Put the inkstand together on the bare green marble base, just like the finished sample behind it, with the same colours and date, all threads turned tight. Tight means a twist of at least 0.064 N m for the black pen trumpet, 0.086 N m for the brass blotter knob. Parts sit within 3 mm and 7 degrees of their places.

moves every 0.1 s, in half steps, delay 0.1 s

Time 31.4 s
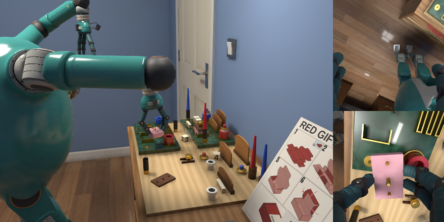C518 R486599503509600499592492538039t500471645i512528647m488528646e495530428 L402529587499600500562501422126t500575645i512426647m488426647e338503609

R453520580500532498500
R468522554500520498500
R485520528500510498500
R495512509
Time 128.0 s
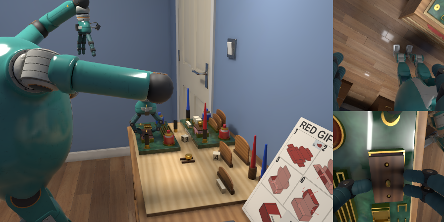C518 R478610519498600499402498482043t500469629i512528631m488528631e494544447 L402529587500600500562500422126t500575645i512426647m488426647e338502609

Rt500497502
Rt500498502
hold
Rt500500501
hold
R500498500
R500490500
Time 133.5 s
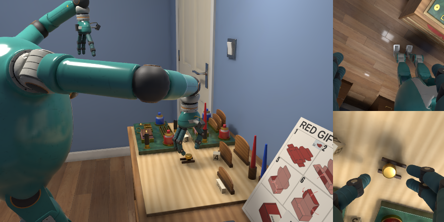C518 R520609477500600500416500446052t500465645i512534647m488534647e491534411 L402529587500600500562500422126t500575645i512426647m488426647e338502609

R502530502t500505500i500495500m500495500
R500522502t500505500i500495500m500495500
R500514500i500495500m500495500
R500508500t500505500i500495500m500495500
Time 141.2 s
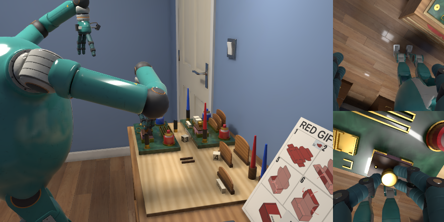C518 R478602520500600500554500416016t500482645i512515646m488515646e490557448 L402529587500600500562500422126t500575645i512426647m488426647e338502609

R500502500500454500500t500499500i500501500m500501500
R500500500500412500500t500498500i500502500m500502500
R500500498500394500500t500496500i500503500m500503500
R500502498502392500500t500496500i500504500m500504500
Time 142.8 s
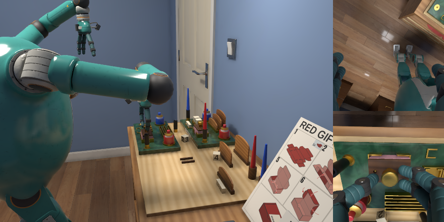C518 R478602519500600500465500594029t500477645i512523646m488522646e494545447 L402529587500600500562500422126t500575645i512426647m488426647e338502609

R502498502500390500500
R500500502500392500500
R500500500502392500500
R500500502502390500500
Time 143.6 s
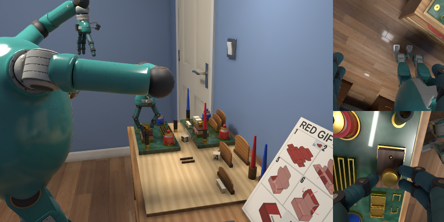C518 R478602520500600500409500458029t500477645i512523646m488522646e495540447 L402529587500600500562500422126t500575645i512426647m488426647e338502609

R500500500500390500500
R498504500500390500500
R498500502502390500500
R498498500502398500500
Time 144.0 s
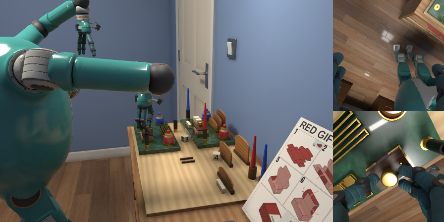C518 R478602520500600500470500405029t500477645i512523646m488522646e495538448 L402529587500600500562500422126t500575645i512426647m488426647e338502609

R500498500500436500500
R500500500
hold
R500502500500500500500
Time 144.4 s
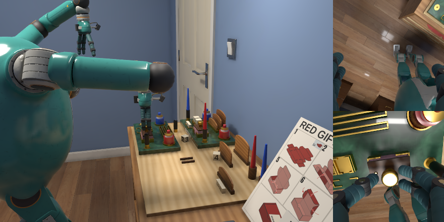C518 R478602520500600500508500400029t500477645i512523646m488522646e495537448 L402529587500600500562500422126t500575645i512426647m488426647e338502609

R500500500
Rt500503500i500496500m500497500
Rt500504500m500496500
R500500500500508500500i500496500
R502500500500548500500t500504500i500495500m500496500
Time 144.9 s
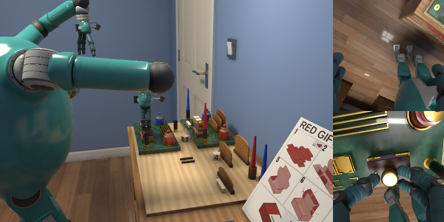C518 R478602520500600500507500400023t500479645i512520646m488520646e495537448 L402529587500600500562500422126t500575645i512426647m488426647e338502609

R502500500500588500500t500504500m500496500
R502500500500606500500t500504500i500495500m500496500e500502498
R502502500500610500500t500501500i500499500m500499500
R502502500500610500500t500506497i500496498m500496498
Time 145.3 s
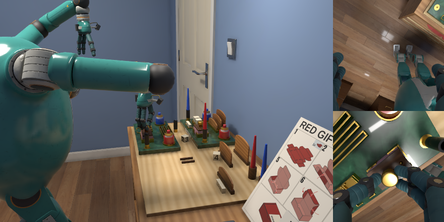C518 R478602520500600500446500416018t500482646i512517647m488518647e495538448 L402529587500600500562500422126t500575645i512426647m488426647e338502609

R500502498500610500500t500510496i500492497m500492497
R500502498500610500500t500512495i500491496m500490496
R500500500498610500500i500491497
R500500500498610500500i500491497
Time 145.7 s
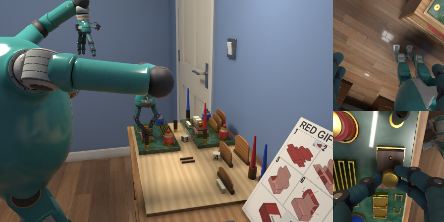C518 R478602519500600500402500483016t500483645i512516646m488517646e494540447 L402529587500600500562500422126t500575645i512426647m488426647e338502609

R500500498500610500500m500491497
R500500498500610500500e501504496
R500500498500610500500
R500500500500610500500
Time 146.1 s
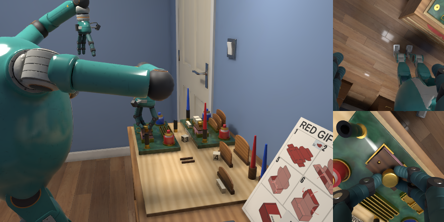C518 R478602519500600500421500561016t500483645i512516646m488517646e494542447 L402529587500600500562500422126t500575645i512426647m488426647e338502609

R500500500500610500500
R498500500500610500500
R498500500500610500500
R498502500500610500500
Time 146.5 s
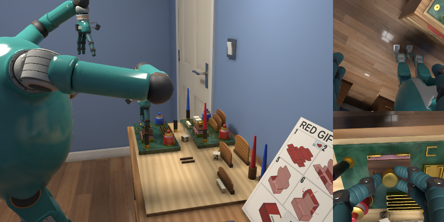C518 R478602519500600500491500600016t500483645i512516646m488517646e494545446 L402529587500600500562500422126t500575645i512426647m488426647e338502609

R498502500500610500500
R498500500500608500500
R498500502500608500500e496510502
R500500502500610500500
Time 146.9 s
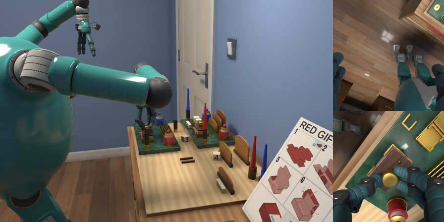C518 R477602519500600500567500574016t500483645i512516646m488517646e493548446 L402529587500600500562500422126t500575645i512426647m488426647e338502609

R500500502500610500500
R498500502500610502500
R500500502500610502500
R502500502500610500500
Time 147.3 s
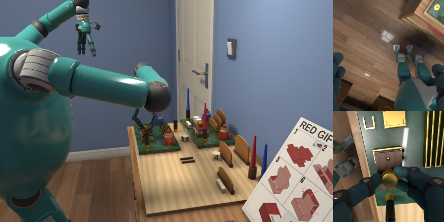C518 R477602519500600500600500501016t500483645i512516646m488517646e492552447 L402529587500600500562500422126t500575645i512426647m488426647e338502609

R500500502498610500500e497512504
R500500502498610500500
R502500502500602500500
R500500502500564500500
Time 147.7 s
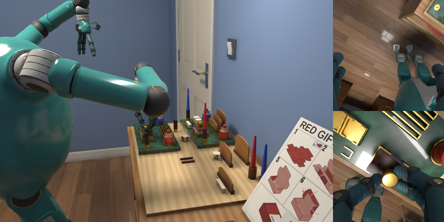C518 R478602520500600500569500427016t500483645i512516646m488517646e491555448 L402529587500600500562500422126t500575645i512426647m488426647e338502609

R500500500500522500500
R500500500t500509497i500493498m500492498
hold
Rt500507497i500494498m500494498
Rt500502499i500498499m500498499
R500500500500492500500t500499500i500501500m500501500
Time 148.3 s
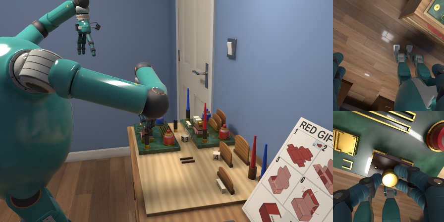C518 R478602520500600500554500416016t500483645i512516646m488517646e490557448 L402529587500600500562500422126t500575645i512426647m488426647e338502609

R500500500500454500500t500498500i500502500m500502500
R498500500500412500500t500497500i500503500m500503500
R498500498500394500500t500497500i500503500m500504500
R500500498500390500500i500503500
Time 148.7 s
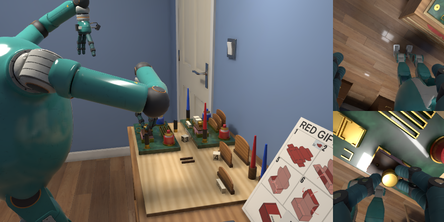C518 R477602520500600500579500439021t500481645i512518646m488519646e491555448 L402529587500600500562500422126t500575645i512426647m488426647e338502609

R500500498502390500500t500498500i500503500
R500500498502392500500t500498500e507476495
R501500496500390500500i500502500
R502498498500390500500m500501500
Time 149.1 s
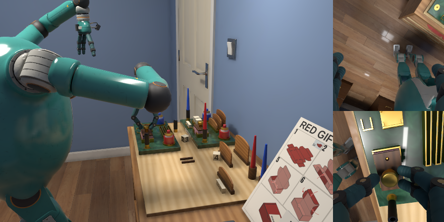C518 R477602519500600500599500516026t500478645i512521646m488522646e492551447 L402529587500600500562500422126t500575645i512426647m488426647e338502609

R500500498500392500500t500499500
R502500500500392500500
R502500500500390500500
R502500500500390500500
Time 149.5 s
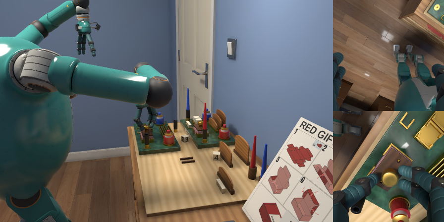C518 R478602519500600500555500584029t500477645i512522646m488522646e493547447 L402529587500600500562500422126t500575645i512426647m488426647e338502609

R502500500500390500500
R502500500500390500500
R500500500500390500500
R500500500500390500500e504482500
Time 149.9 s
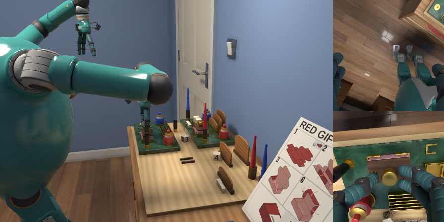C518 R478602519500600500476500597029t500477645i512522646m488523646e494545447 L402529587500600500562500422126t500575645i512426647m488426647e338502609

R502500502500390500500
R502500502500390500500
R500500502500390502500
R500500500500390500500
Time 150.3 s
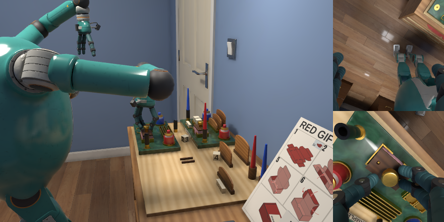C518 R478602519500600500412500548029t500477645i512522646m488523646e494542447 L402529587500600500562500422126t500575645i512426647m488426647e338502609

R500500500502390500500
R500500502502390500500
R500500502500392500500
R498500502500390500500e500484504
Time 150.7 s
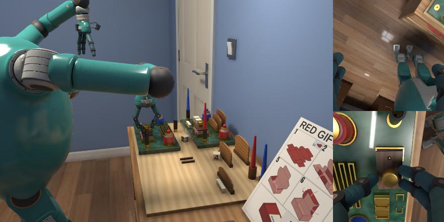C518 R478602519500600500405500467029t500477645i512522646m488523646e495540447 L402529587500600500562500422126t500575645i512426647m488426647e338502609

R498500502500390500500
R500500500500390500500
R498502500500390500500
R498498500502398500500
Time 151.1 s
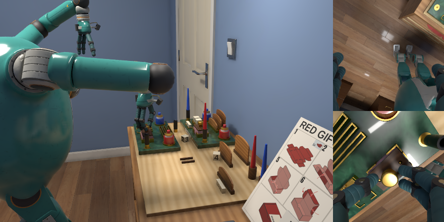C518 R478602520500600500460500408029t500477645i512522646m488523646e495538448 L402529587500600500562500422126t500575645i512426647m488426647e338502609

R500498500500438500500
R500500500500478500500
hold
hold
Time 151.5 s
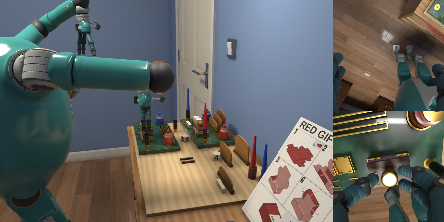C518 R478602520500600500508500400029t500477645i512522646m488523646e495537448 L402529587500600500562500422126t500575645i512426647m488426647e338502609

Rt500503500i500496500m500497500
R500500500500510500500t500504500i500495500m500496500
R500500500500548500500
R502500500500588500500t500504500i500495500m500496500
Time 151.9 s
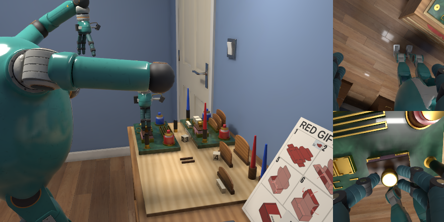C518 R478602520500600500501500400023t500479645i512519646m488520646e495537448 L402529587500600500562500422126t500575645i512426647m488426647e338502609

R502500500500604500500t500504500i500495500m500496500
R502500500498608500500i500495500m500496500e500504500
R500502500498610500500t500500501i500499500m500499500
R500502500500610500500t500504498i500497498m500496498
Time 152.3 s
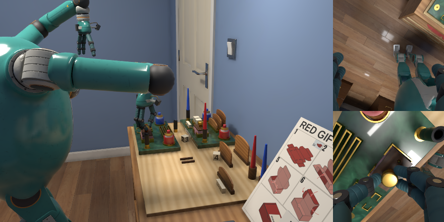C518 R478602520500600500430500428018t500482645i512516647m488518647e495538447 L402529587500600500562500422126t500575645i512426647m488426647e338502609

R502502498500610500500t500510496i500493497m500493497
R502502498500610500500t500513495i500491497m500491497
R500500500500610500500m500491497
R500500500500610500500i500491497m500490497
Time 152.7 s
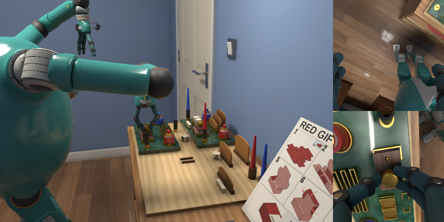C518 R478602519500600500400500503016t500483645i512515646m488517646e494541447 L402529587500600500562500422126t500575645i512426647m488426647e338502609

R500500498500610500500e500504500
R500500498500610500500
R500502498498610500500
R500502500498610500500
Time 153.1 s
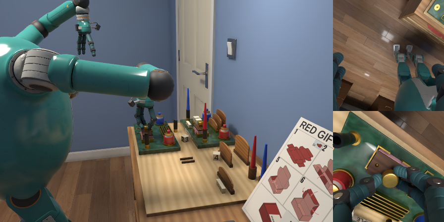C518 R478602519500600500435500576016t500483645i512515646m488517646e494542446 L402529587500600500562500422126t500575645i512426647m488426647e338502609

R500500500500610500500
R500500500500610500500
R498502500500610500500
R498502500500610500500
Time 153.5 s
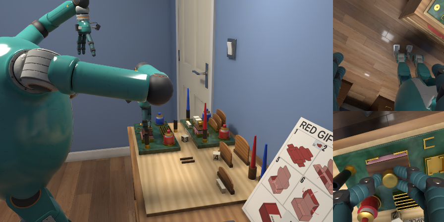C518 R478602519500600500512500599016t500483645i512515646m488517646e494546446 L402529587500600500562500422126t500575645i512426647m488426647e338502609

R498502500500610500500
R498502500498610500500e498508502
R500500500498610500500
R500500502500608500500
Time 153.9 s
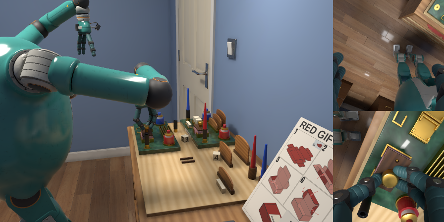C518 R477602519500600500581500559016t500483645i512515646m488517646e493549447 L402529587500600500562500422126t500575645i512426647m488426647e338502609

R500500502500610500500
R500500502500610500500
R500500502500610500500
R500500502500610500500
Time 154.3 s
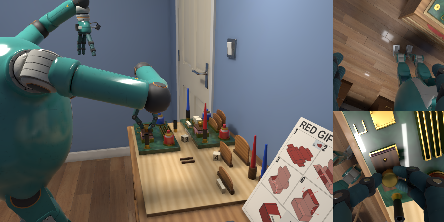C518 R477602519500600500598500480016t500483645i512515646m488517646e492552447 L402529587500600500562500422126t500575645i512426647m488426647e338502609

R500500502500610500500
R500500502500602500500
R500500502500564500500e496506500
Rt500509496i500493497m500492497
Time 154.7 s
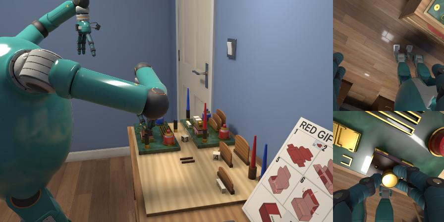C518 R478603520500600500557500418016t500483645i512515646m488517646e490557448 L402529587500600500562500422126t500575645i512426647m488426647e338502609

R500500500t500507497i500495498m500493498
hold
hold
Rt500506498i500496499m500495499
R500500500500492500500t500502500i500499500m500498500
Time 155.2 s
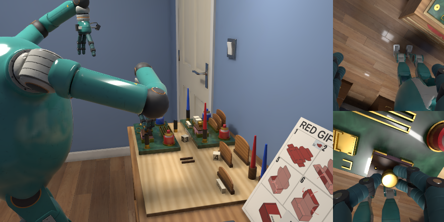C518 R478603520500600500554500416016t500483645i512515646m488517646e490557448 L402529587500600500562500422126t500575645i512426647m488426647e338502609

R498500500500454500500t500499500i500501500m500501500
R498500498500414500500t500498500i500502500m500502500
R500500498500394500500t500497500i500503500m500504500
R500500498500390500500t500496500i500503500m500504500
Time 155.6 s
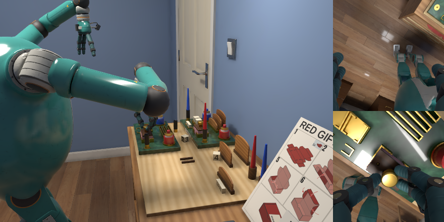C518 R477602520500600500585500447020t500481645i512517646m488519647e491555448 L402529587500600500562500422126t500575645i512426647m488426647e338502609

R500500498500390500500m500503500
R500500498500390500500i500503500
R500500498500390500500i500503500
R502500498500392500500t500499500i500503500e507478495
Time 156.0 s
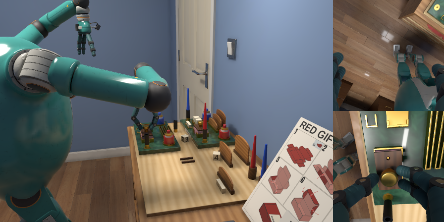C518 R477602519500600500596500527027t500477645i512520647m488522647e492551447 L402529587500600500562500422126t500575645i512426647m488426647e338502609

R502500498500390500500m500501500
R500500498500390502500
R502498500500390502500
R502500500500392500500
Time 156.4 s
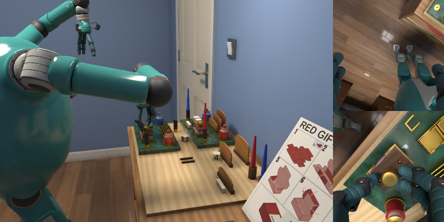C518 R477602519500600500546500589029t500477645i512522647m488523647e493547446 L402529587500600500562500422126t500575645i512426647m488426647e338502609

R502500500502390500500
R502500500502390500500
R502500500500392500500
R502500500500392500500
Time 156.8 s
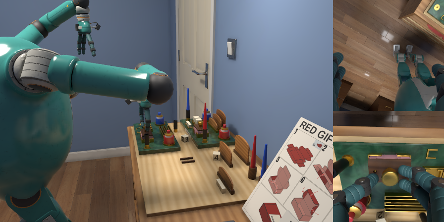C518 R478602519500600500465500594029t500476645i512522647m488523647e494545446 L402529587500600500562500422126t500575645i512426647m488426647e338502609

R502500502500390500500e504482501
R500500502500390500500
R500500502500390500500
R500500502500390500500
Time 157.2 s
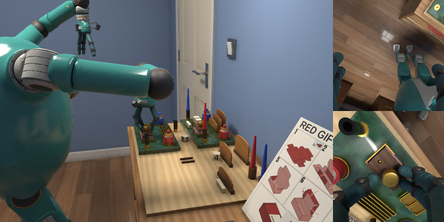C518 R478602519500600500408500538029t500476645i512522647m488523647e494542447 L402529587500600500562500422126t500575645i512426647m488426647e338502609

R500500502502390500500
R500500502502390500500
R498500500500390500500
R498500500500390500500
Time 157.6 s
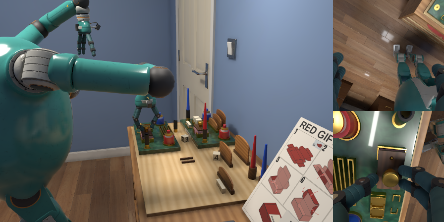C518 R478602519500600500409500458029t500476645i512522647m488523647e495540447 L402529587500600500562500422126t500575645i512426647m488426647e338502609

R498500502500392500500e502486504
R498500502500392500500
R500500500500390500500
R500498500502398500500
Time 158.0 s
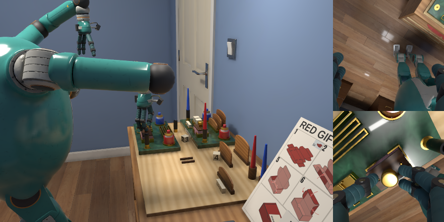C518 R478602520500600500469500405029t500476645i512522647m488523647e495538448 L402529587500600500562500422126t500575645i512426647m488426647e338503609

R498500500502436500500
R500500498500476500500
R500500500
R500500500
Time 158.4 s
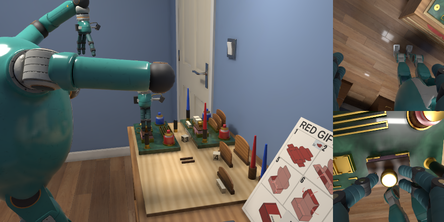C518 R478602520500600500509500400029t500476645i512522647m488523647e495537448 L402529587500600500562500422126t500575645i512426647m488426647e338502609

Rt500504500i500496500m500496500
Rt500505500i500495500m500495500
R500500500500510500500t500505500m500495500
R502500500500548500500t500505500i500495500m500495500
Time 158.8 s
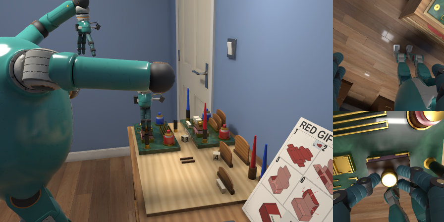C518 R478602520500600500507500400022t500480645i512519647m488520647e495537448 L402529587500600500562500422126t500575645i512426647m488426647e338502609

R502500500500588500500t500505500i500495500m500495500
R502502500500606500500t500500499i500495500m500499500
R502502500500608500500t500503499i500498499m500497499e498504500
R500502500500608500500t500508497i500495498m500494498
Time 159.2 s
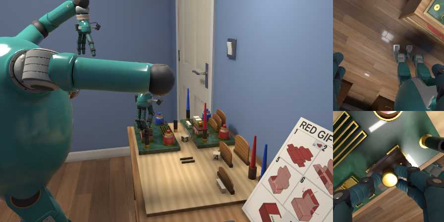C518 R478602519500600500446500416018t500481646i512516647m488518647e495538447 L402529587500600500562500422126t500575645i512426647m488426647e338502609

R500502500500610500500t500513495i500493497m500490496
R500502498498610500500t500514495i500492497m500489496
R500500498498610500500i500491497m500489496
R500500500500610500500
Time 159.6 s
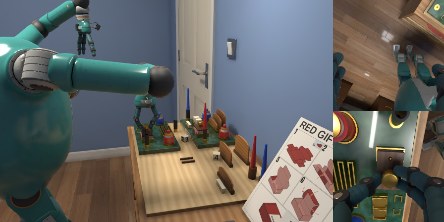C518 R478602519500600499402500482016t500483645i512515646m488517647e494540447 L402529587500600500562500422126t500575645i512426647m488426647e338502609

R500502500500610500500
R500502500500608500500e500506498
R500500500500610500500
R500500498500610500500
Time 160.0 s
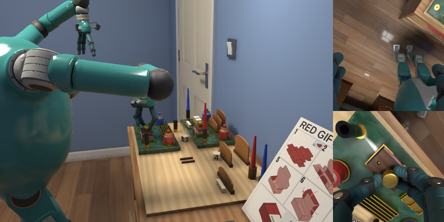C518 R478602519500600500420500561016t500484645i512515646m488517647e494542447 L402529587500600500562500422126t500575645i512426647m488426647e338502609

R500502498500610500500
R500502500500610500500
R498500500500610500500
R498502500500610500500
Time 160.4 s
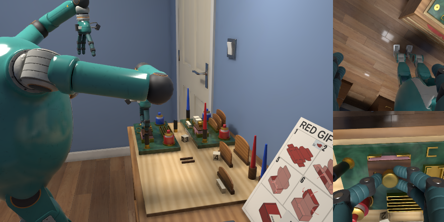C518 R478602519500600500491500600016t500483645i512515646m488517647e494545446 L402529587500600500562500422126t500575645i512426647m488426647e338502609

R498502500500610500500
R500500502500610500500e498508502
R500500502500610500500
R500500502500610500500
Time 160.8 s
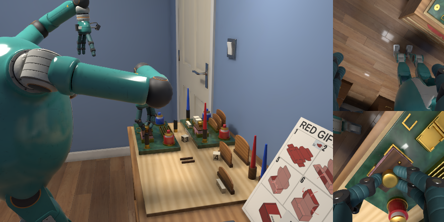C518 R477603519500600500567500574016t500483645i512515646m488517647e493548446 L402529587500600500562500422126t500575645i512426647m488426647e338502609

R500500500500608502500
R500500502500608502500
R500502502498610500500
R500500502498610500500
